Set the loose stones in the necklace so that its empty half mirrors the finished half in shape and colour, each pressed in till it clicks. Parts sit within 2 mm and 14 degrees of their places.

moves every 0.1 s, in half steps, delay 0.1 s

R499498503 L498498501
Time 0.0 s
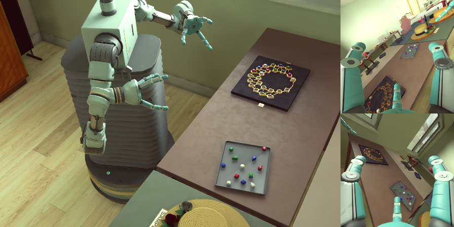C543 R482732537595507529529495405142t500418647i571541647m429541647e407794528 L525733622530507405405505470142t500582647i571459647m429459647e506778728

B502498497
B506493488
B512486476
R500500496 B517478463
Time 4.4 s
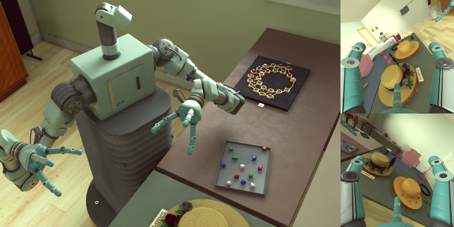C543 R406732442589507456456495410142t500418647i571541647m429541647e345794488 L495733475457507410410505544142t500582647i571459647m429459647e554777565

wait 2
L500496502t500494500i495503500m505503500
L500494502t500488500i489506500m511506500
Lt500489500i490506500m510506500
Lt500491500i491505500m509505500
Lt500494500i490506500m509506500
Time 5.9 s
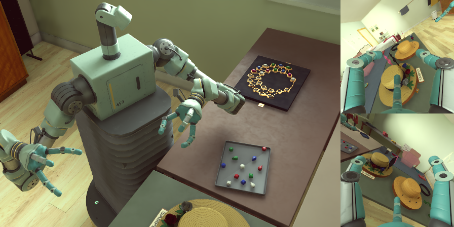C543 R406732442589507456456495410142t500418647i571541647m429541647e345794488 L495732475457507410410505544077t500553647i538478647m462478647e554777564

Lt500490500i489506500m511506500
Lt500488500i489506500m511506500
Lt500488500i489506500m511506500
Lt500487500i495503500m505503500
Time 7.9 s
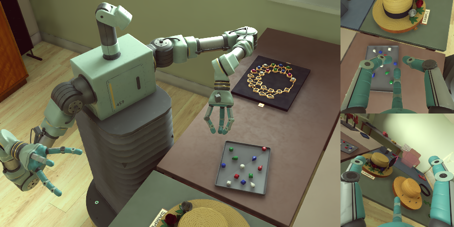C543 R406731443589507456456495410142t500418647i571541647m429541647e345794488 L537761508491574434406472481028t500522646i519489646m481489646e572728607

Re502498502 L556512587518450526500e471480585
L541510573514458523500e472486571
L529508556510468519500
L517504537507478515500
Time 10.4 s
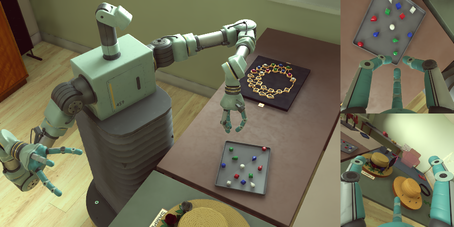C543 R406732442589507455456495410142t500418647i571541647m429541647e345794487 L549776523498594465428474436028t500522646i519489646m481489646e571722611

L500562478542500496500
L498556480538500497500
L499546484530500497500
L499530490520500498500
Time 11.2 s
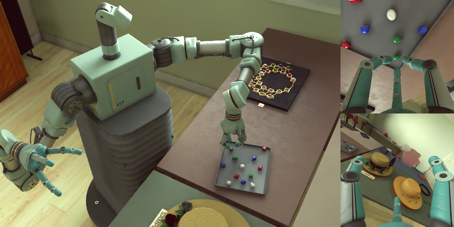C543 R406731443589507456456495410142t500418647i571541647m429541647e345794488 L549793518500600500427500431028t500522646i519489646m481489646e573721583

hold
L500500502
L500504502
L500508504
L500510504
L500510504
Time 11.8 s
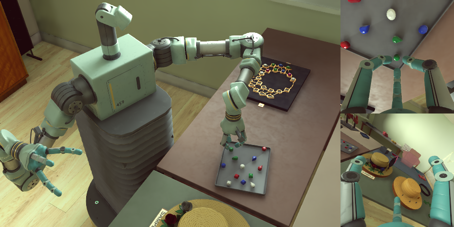C543 R406732442589507456456495410142t500418647i571541647m429541647e345794488 L549794518500600500427500431028t500522646i519489646m481489646e573721583

L500512502
L500512502
L500512502
L498508502
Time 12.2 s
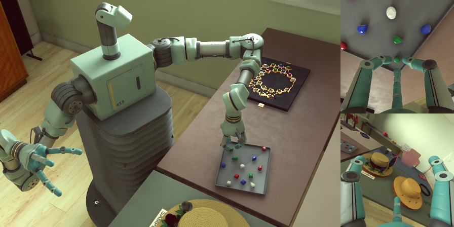C543 R406731442589507456456495410142t500418647i571541647m429541647e345794488 L549796518500600500427500431028t500522646i519489646m481489646e573722583

L498506502
L500506502
L500506502500500502500
L500506502
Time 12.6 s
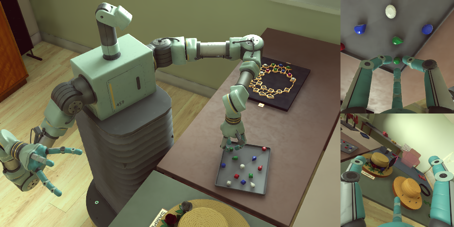C543 R406731442589507456456495410142t500418647i571541647m429541647e345794488 L549798518500600500427500431028t500522646i519489646m481489646e573724583

L500506502
L500506502
L500506502
L498506502
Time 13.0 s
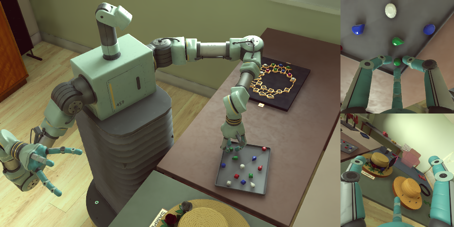C543 R406731442589507456456495410142t500418647i571541647m429541647e345794488 L549799518499600500427500431028t500522646i519489646m481489646e573724583

L498506502
L500498502
hold
hold
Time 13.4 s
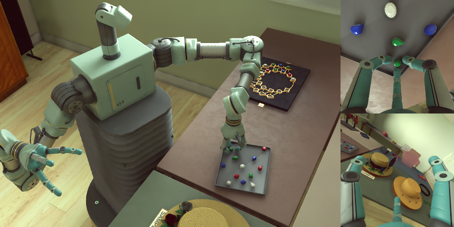C543 R406731443589507456456495410142t500418647i571541647m429541647e345794488 L549800518500600500427500431028t500522646i519489646m481489646e573725583

L498498502
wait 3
Lt500496500i496502500m504502500
hold
Lt500496500i496502500m504503500
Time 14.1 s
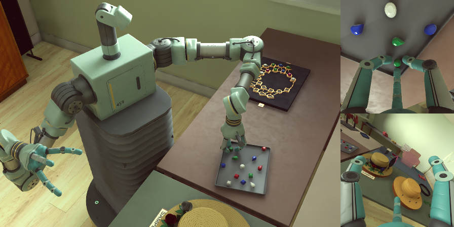C543 R406731442589507456456495410142t500418647i571541647m429541647e345794488 L549800518499600500427500431026t500521646i518489646m482489646e573725583

Lt500496500i496502500m504503500
Lt500496500i496502500m504503500
Lt500496500i496502500m504502500
Lt500499500i500501500m501500500
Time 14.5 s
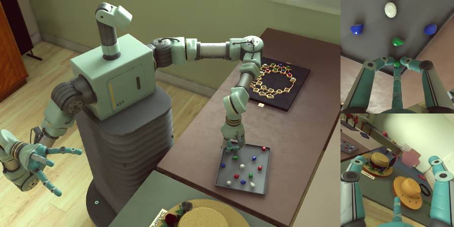C543 R406731442589507456456495410142t500418647i571541647m429541647e345794488 L549800518499600500427500431016t500516646i514492647m486492647e573725583

Lt500497498i496503497m504503497
Lt500494497i492505495m508505495
hold
L500492500
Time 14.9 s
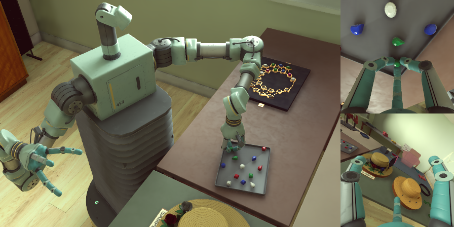C543 R406732442589507456456495410142t500418647i571541647m429541647e345794488 L549800518499600500427500431013t500515646i513493646m488493646e573725583

L500486500i493504497
L500474504
L503464508500496500500
L510456523500490500500
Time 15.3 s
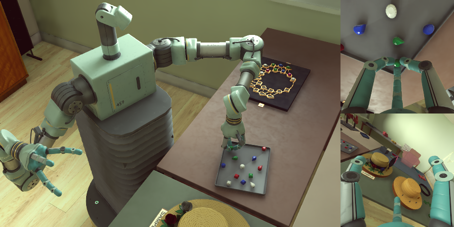C543 R406732442589507456456495410142t500418647i571541647m429541647e345794488 L549798519499600500427500431013t500515646i513493646m488493646e573724583

L520454542500484500500
L534458567500480500500
L546466586500478500500
L553478602500476500500
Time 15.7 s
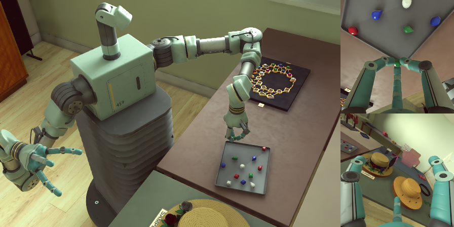C543 R406732442589507456456495410142t500418647i571541647m429541647e345794488 L554790527500600500435500424013t500515646i512493646m488493646e573720591

L556490609500476500500
L556496611502476500500
L558500609502476500500
L558498609502476500500
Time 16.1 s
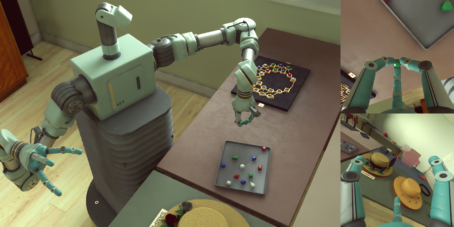C543 R406731443589507456456495410142t500418647i571541647m429541647e345794488 L564788546499600500447499415013t500515646i512493646m488493646e570721614

L558498609500476498500
L556498611500478498500
L556498609500478500500
L556498609502476500500
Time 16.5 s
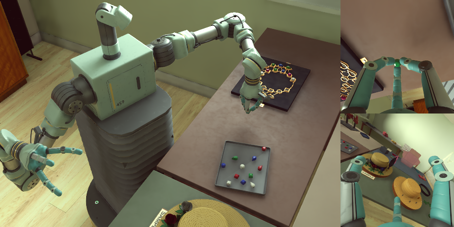C543 R406731443589507456456495410142t500418647i571541647m429541647e345794488 L575788566500600499460499408013t500515646i512493646m488493646e562725633

L556498609502476500500
L556498609502476498500
L558498609500476500500e454522552
L556500607500476500500e462518544
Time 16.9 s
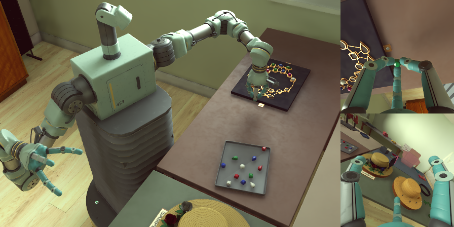C543 R406731443589507456456495410142t500418647i571541647m429541647e345794488 L585789586500600500474500403013t500515646i512493646m488493646e553729647

L556504606500478500500e467516535
L549506596502478498500e474508526
L541508581502478498500e481508518
L527508556502480498500e487508511
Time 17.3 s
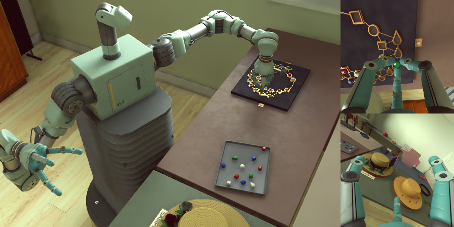C543 R406731443589507456456495410142t500418647i571541647m429541647e345794487 L595790605499600499489499401013t500515646i512493646m488493646e546732654

L515510533502486500500
L505508516
L503506506
L498502502t500494497m506504497
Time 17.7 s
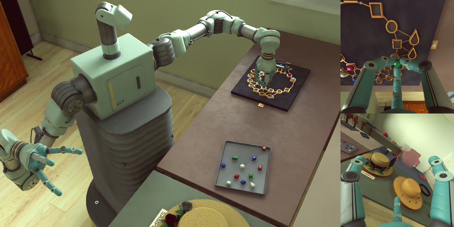C543 R406731443589507456456495410142t500418647i571541647m429541647e345794488 L599792611499600500497500400013t500515646i512493646m488493646e545733655

L498500500
hold
hold
hold
L498498502
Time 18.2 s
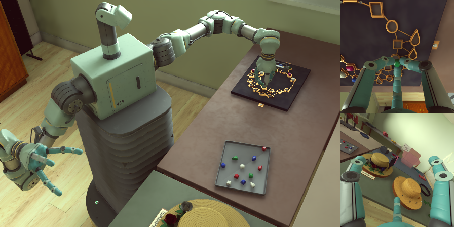C543 R406731443589507456456495410142t500418647i571541647m429541647e345794488 L599792611499600500497500400013t500515646i512492646m487493646e545733655

L500500502500498498500
L500502504
L503504506
L501506506
L500508504498500500500
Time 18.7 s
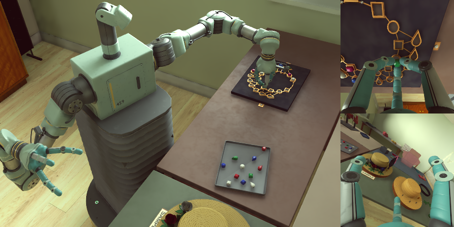C543 R406731443589507456456495410142t500418647i571541647m429541647e345794488 L599793611500600500498500400013t500515646i512492646m487493646e545733656

L498506502
L498504502
L498504500
L498504500
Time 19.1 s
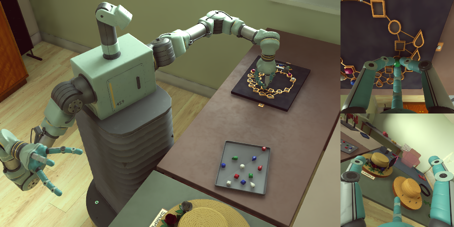C543 R406731443589507456456495410142t500418647i571541647m429541647e345794488 L599795612500600499498499400013t500515646i512492646m487493646e544734656

L498504500
L498502500
hold
hold
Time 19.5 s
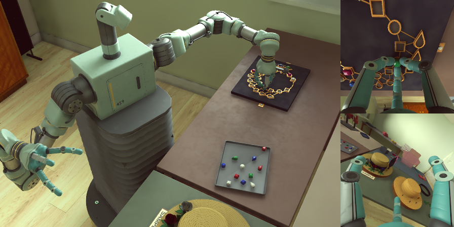C543 R406731443589507456456495410142t500418647i571541647m429541647e345794488 L599796612500600499498499400013t500515646i512492646m487493646e544734656

Lt500496498i495504497m505502498
Lt500499499i498501499m502501499
L498496500t500501500i501500500m499500500
Lt500502500i502499500m498499500
Lt500503500i502498500m497499500
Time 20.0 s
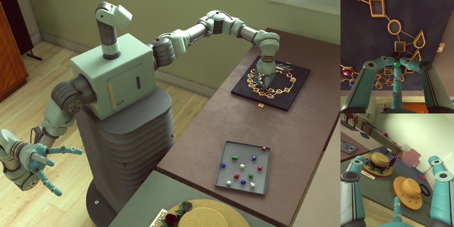C543 R406731443589507456456495410142t500418647i571541647m429541647e345794488 L599796612500600500498500400015t500516646i513492646m487493646e544734656

L498494500i502499500m498499500
Li502499500
L498492502m499499500
L498482502m499499500
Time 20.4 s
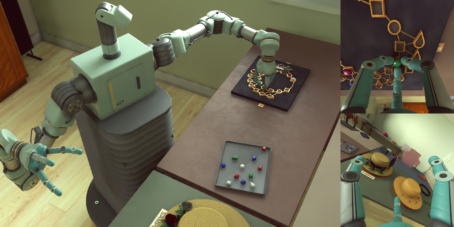C543 R406731443589507456456495410142t500418647i571541647m429541647e345794488 L599796612500600500498500400020t500519646i515491646m484492646e544734656

L498472500t500501500i501500500
L498474500
hold
hold
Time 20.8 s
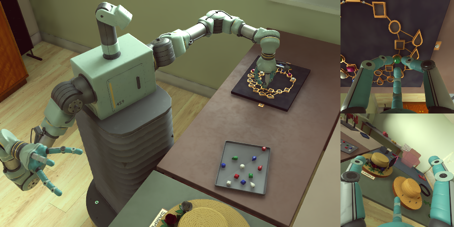C543 R406731443589507456456495410142t500418647i571541647m429541647e345794488 L599793612500600499498499400022t500519646i516490646m484491646e544733656

hold
L498498500t500497500i497502500m503502500
L498500500t500496500i496502500m504502500
hold
L498500500t500496500i496502500m504502500
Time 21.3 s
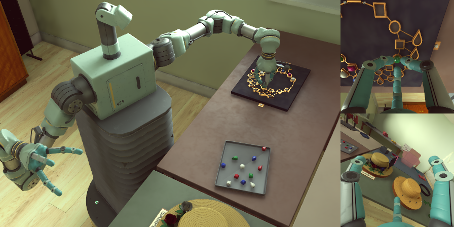C543 R406731443589507456456495410142t500418647i571541647m429541647e345794488 L599792612500600500498500400016t500517646i514492646m486492646e544733656

L498500500t500496500i496502500m504502500
L498502500i496502500m504502500
L498502500t500496500i496502500m504502500
L498504500t500496500i496503500m504502500
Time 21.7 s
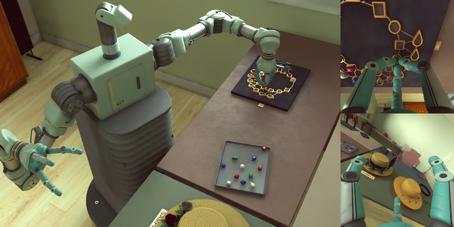C543 R406731443589507456456495410142t500418647i571541647m429541647e345794488 L599793612500600500498500400007t500512646i510494646m490494646e544733656

L498510500i496503500m504502500
L498516502t500496501i496503500m504503500
L498524502t500496501i499500500m501501500
L498530500t500496500i499500499
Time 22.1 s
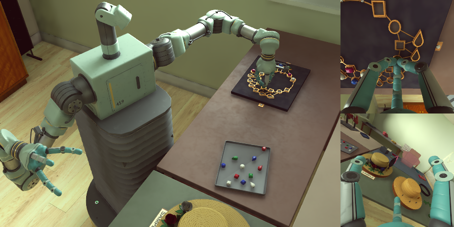C543 R406731443589507456456495410142t500418647i571541647m429541647e345794488 L599794612501600499498499400002t500508647i509495648m492495648e544733656

L498530502t500495496i490506494m509506494
L498528504502500502500t500497497
hold
Lm510507495
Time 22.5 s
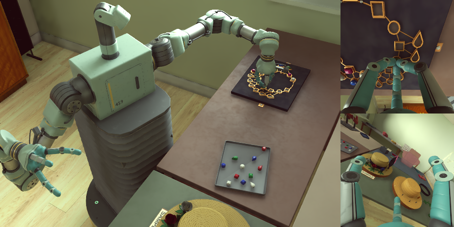C543 R405732442589507456456495410142t500418647i571541647m429541647e345794488 L599795612501600500498500400003t500506645i509494647m491493647e545733656

L498526504
L498524504t500497499i492505497m507505497
L498512504t500499500i497502499m503502499
L498498504t500501500i501500500m499500500
L498492504
L498490502e500504500
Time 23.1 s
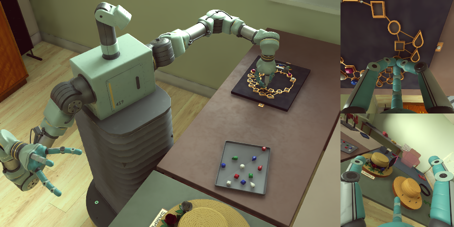C543 R406732443589507455456495410142t500418647i571541647m429541647e345794488 L599795612501600500498500400003t500507645i509494647m491494647e545733656

L496482498e500504500
L493476489500498500500
L485472471500496500500t500501501m501500500
L477474448500494500500t500502501m501501500
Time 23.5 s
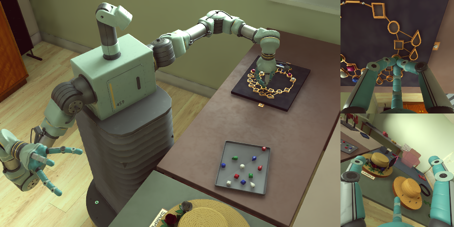C543 R406731443589507455456495410142t500418647i571541647m429541647e345794487 L599792611500600500498500400004t500507645i510494647m490494647e545733656

L467478425500492500500t500502501
L459482405500492500500t500502501i500501500
L454488394500492500500
L452494388498492500500i499501499
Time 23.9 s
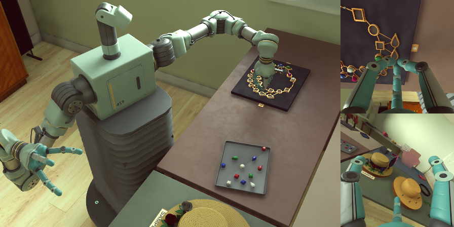C543 R406731443589507455456495410142t500418647i571541647m429541647e345794487 L593789597500600501503500400005t500510646i510494647m491494647e548731652

L450496388498492500500
L450498388498492500500
L450498388500492500500
L452498388500492500500e549474419
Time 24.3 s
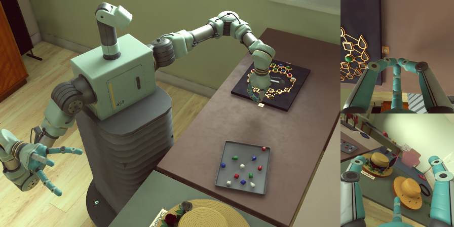C543 R406731443589507455456495410142t500418647i571541647m429541647e345794487 L585788576500600500508500400004t500510647i509495646m491494647e556728642

L452496388500492500500e546470412
L452496390498492500500e544470408
L452496390498492500500
L450496390498492502500
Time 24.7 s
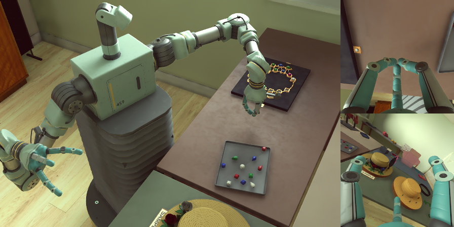C543 R406732443589507455456495410142t500418647i571541647m429541647e345794488 L577788558501600501512500401004t500510647i509495646m491494647e565723627

L450498388500492502500
L452498388500492500500
L452498388498492500500
L452498390498492500500
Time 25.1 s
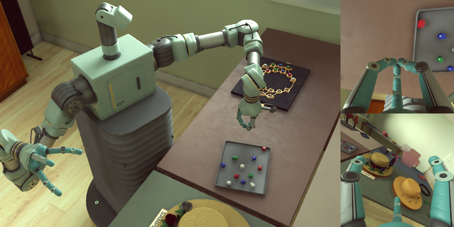C543 R406731443589507455456495410142t500418647i571541647m429541647e345794487 L567788535500600501518501402004t500510647i509495646m491494647e572720606

L450498390498490500500
L450498390500492500500
L452496388498492500500
L452498390498492500500
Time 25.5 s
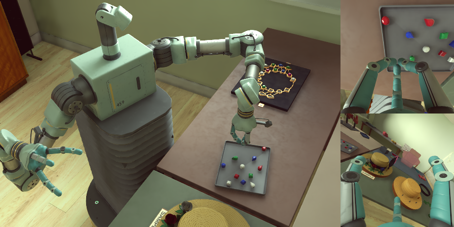C543 R406731443589507455456495410142t500418647i571541647m429541647e345794487 L559788514500600501523501403004t500510647i509495646m491494647e573719585

L452498390498492500500
L450500390500492500500
L452500392500492500500
L455502396500492498500
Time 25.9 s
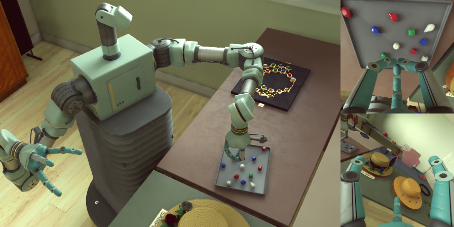C543 R406732442589507455456495410142t500418647i571541647m429541647e345794487 L550789493499600501528501404004t500510647i509495646m491494647e569720563

L462506411498492498500
L468510429498492498500
L480510456498494500500
L490508477
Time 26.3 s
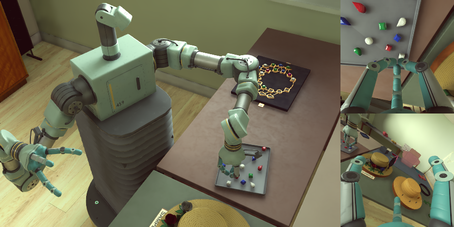C543 R406732442589507455456495410142t500418647i571541647m429541647e345794487 L543790479500600501533501405004t500510647i509495646m491494647e562721546

L497506492
hold
L500502502
hold
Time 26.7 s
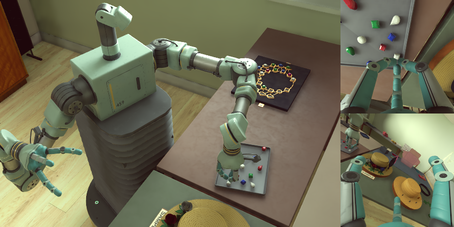C543 R406732442589507456456495410142t500418647i571541647m429541647e345794487 L542792475500600500534500406004t500510647i509495646m491494647e560723542

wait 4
L500496504
hold
hold
hold
L500504504
L500512504
